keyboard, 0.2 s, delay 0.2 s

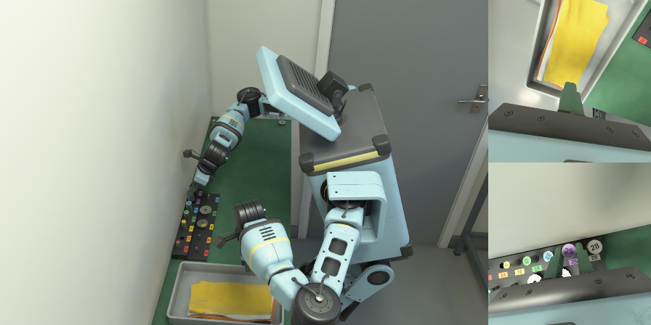R -203 1066 1236, -49 87 4, 9 1 100, 24. L 9 996 815, 0 100 0, -8 0 100, 0. Base. Camera 1148, 0 60 80, 100 0 0

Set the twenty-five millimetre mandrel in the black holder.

R> d1 f3 w1 x24
